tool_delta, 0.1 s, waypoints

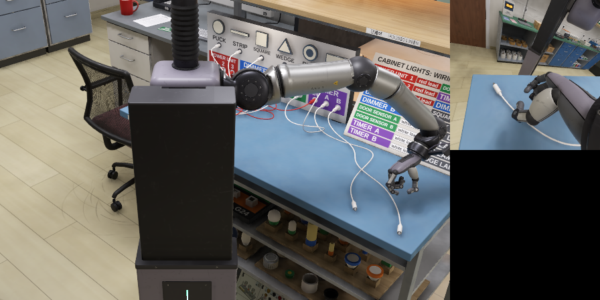R 497 878 1204, 5 89 -45, -99 -1 -12, 13, tips 14 22 90, 14 57 92, 5 37 62, -8 34 55. Base. Camera 1796, 1 52 85, 100 -1 0

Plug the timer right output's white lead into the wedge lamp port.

R518516532498500505499t500500501i500500500m501499499r500500499 B500500500
